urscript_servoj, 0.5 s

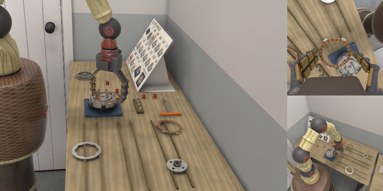R joints 6 4 40 109 -1 27 107, 458 -43 933, -1 -1 -100, -93 38 0, 114. Torso joints 279. Base. Camera 469 -1273 1544, 10 89 -44, 100 -8 6
servoj([0.0974, 0.0780, 0.7032, 1.8941, -0.0169, 0.4694, 1.8745])
rq_move(35)
set_torso([0.279])
set_base([0.000, 0.000, 0.0000])

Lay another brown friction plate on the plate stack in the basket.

servoj([-0.1411, 0.0499, 0.7207, 1.9408, 0.0109, 0.4456, 2.1174])
rq_move(42)
set_base([0.000, 0.000, -0.0001])
